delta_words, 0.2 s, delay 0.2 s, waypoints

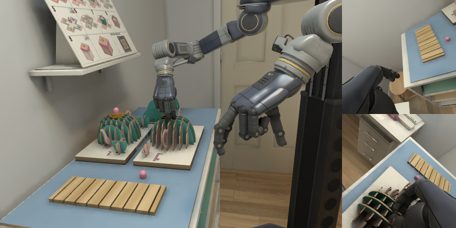R -11 299 885, 9 98 17, -11 18 -98, 5, tips 16 36 124, 21 56 123, 5 56 124, -10 41 66, -22 39 60. L 137 213 435, 0 100 1, 100 0 10, 96, tips 15 12 123, 24 -105 125, 6 -106 126, -10 -40 66, -21 -39 60. Base. Camera 436, -2 32 95, 100 6 0

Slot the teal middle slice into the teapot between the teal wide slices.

R right 0 tipnear 1 ccw 1 open 5t499498500i501503501m499503502r500500500l500500500 L right 0t500500500i500499500m500500500r500500500l499500500 B500500500
